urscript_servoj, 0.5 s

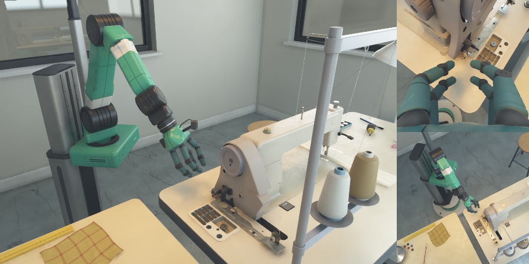R joints 39 19 117 -130 -19 -167, 508 -284 95, 55 -13 -82, -13 -99 7, 28, tips 18 -22 147, 18 22 146, -18 22 147, -18 -22 147. Torso joints 608. Camera 642 -1097 601, -14 90 -42, 99 15 -1
servoj([0.6822, 0.3310, 2.0342, -2.2741, -0.3302, -2.9131])
rq_move(198)
set_thumb([0.018, -0.022, 0.147])
set_index([0.018, 0.022, 0.146])
set_middle([-0.018, 0.022, 0.147])
set_ring([-0.018, -0.022, 0.147])
set_torso([0.608])

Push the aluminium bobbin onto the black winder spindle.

servoj([0.2269, 0.3198, 2.2043, -2.1713, 0.2567, -2.5195])
rq_move(190)
set_thumb([0.018, -0.024, 0.147])
set_index([0.018, 0.024, 0.146])
set_middle([-0.018, 0.024, 0.147])
set_ring([-0.018, -0.024, 0.147])
